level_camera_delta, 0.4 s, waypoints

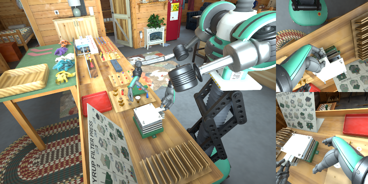R -23 605 804, 47 68 -57, -87 25 -42, 96, tips 15 -12 123, 21 106 124, 4 106 125, -13 107 122, -28 104 102. L 113 614 684, -75 34 -56, -34 -93 -11, 3, tips 17 -41 121, 25 -59 124, 6 -58 123, -10 -43 56, -22 -42 51. Base. Camera 719, -3 58 81, 100 5 0

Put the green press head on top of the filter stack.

R501500500500502500500t500500500 L506502498523495487530t498518503i499487501m500489502r500503508l500502506 B500500500
